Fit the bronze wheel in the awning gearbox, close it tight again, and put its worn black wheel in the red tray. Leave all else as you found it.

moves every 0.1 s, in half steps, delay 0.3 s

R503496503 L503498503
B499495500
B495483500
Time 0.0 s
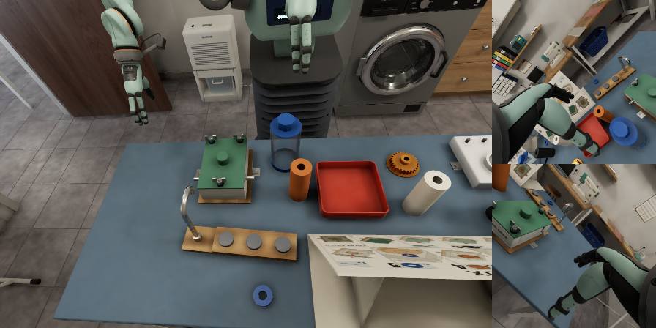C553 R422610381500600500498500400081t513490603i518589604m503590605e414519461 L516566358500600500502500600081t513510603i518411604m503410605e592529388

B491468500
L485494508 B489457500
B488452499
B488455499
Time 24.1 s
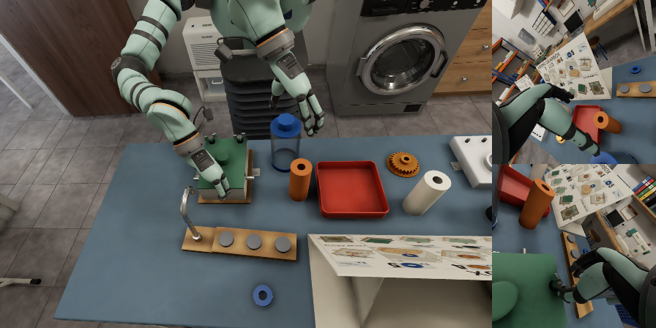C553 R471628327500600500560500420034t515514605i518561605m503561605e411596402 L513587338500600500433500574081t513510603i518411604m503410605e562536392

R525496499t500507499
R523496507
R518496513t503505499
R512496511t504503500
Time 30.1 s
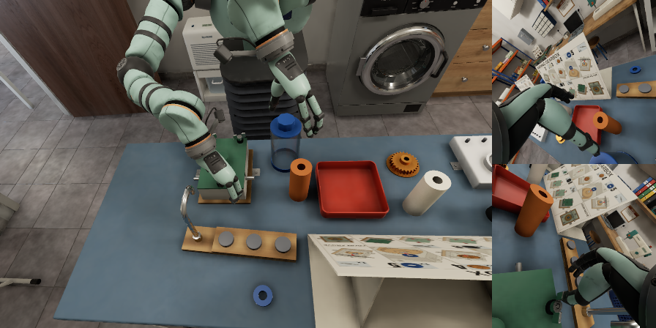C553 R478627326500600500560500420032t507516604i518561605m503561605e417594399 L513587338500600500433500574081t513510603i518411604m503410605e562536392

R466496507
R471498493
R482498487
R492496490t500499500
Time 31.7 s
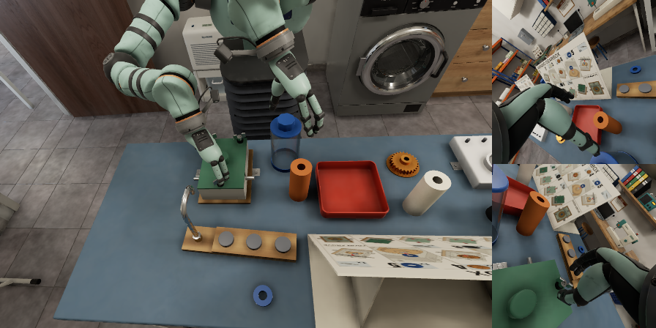C553 R471621335500600500545500411040t513513604i518566605m503565605e406593404 L513587338500600500433500574081t513510603i518411604m503410605e563536392

R503502538501536499500
R502502537500536500500
R503504535500534500500
R503514527501526501500
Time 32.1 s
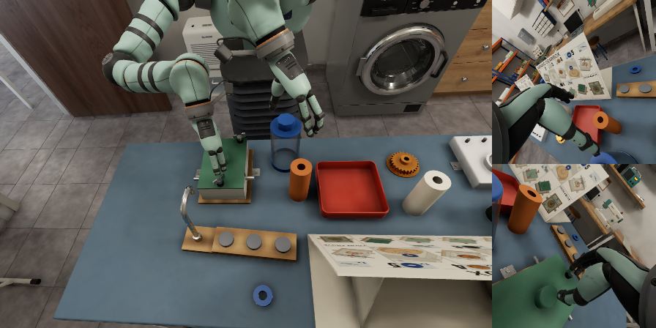C553 R471622343500600500519500402041t513513604i518566605m503566605e405594405 L513587338500600500433500574081t513510603i518411604m503410605e562536392

R502524518501516501500
R502526510
R502522504500502500500
R500514503
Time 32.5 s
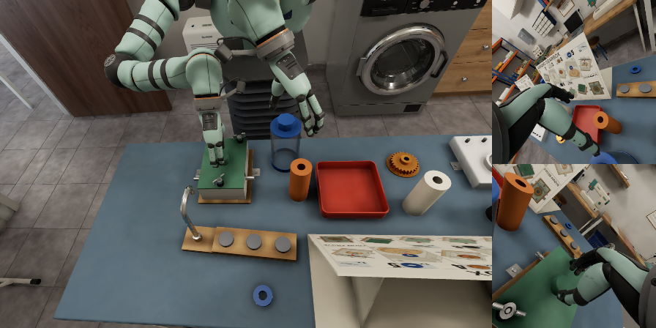C553 R471625349500600500497500400041t513513604i518566605m503566605e405595405 L513587338500600500433500574081t513510603i518411604m503410605e562536392

hold
hold
hold
R501496501t500505500i500495500m500495500
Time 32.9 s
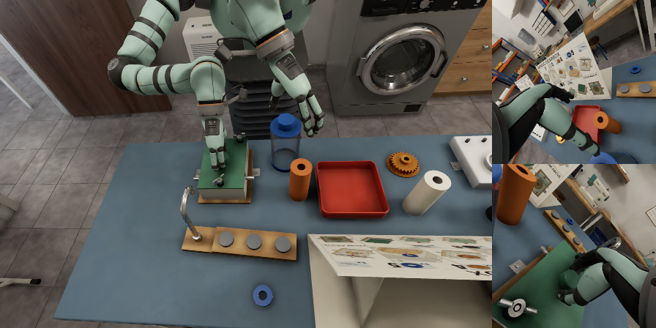C553 R471630350500600500495500400041t513513604i518566605m503566605e406598406 L513587338500600500433500574081t513510603i518411604m503410605e562536392

hold
Rm500495500
Rt500504500i500496500m500495500
Ri500496500m500495500
Rt500498500m500495500
Ri500499500m500495500
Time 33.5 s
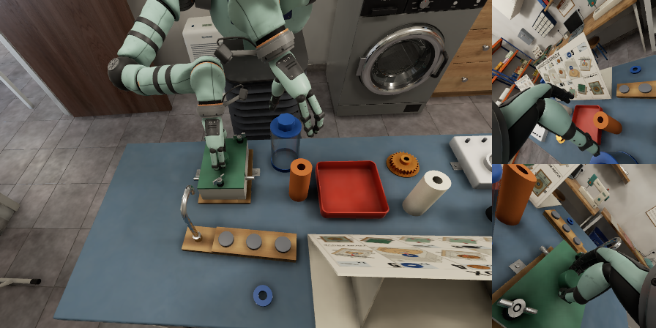C553 R471630350500600500495500400032t513517604i518561605m503561605e406598406 L513587338500600500433500574081t513510603i518411604m503410605e562536392

Rt500502500m500500499
Rt500508499i500497499m500499499
Rt500509499
Rt500506500
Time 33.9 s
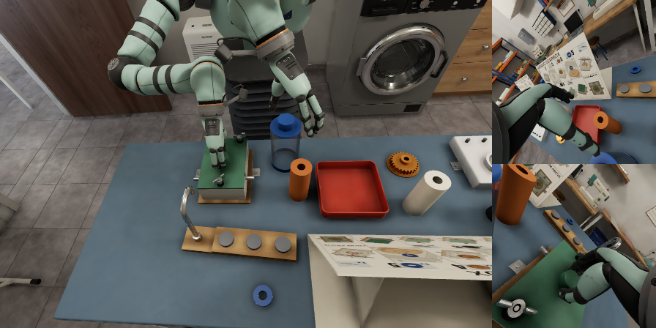C553 R471630350500600500495500400029t513516604i518558605m503556605e406598406 L513587338500600500433500574081t513510603i518411604m503410605e562536392

Rt500507499i500497499m500498499
R501494501t501508498i500495499m500497499
R501488501
R501484501t501509498i499494499m500496499
R500482503t500510498i499493499
R500486503t500512498i499493499m500495499
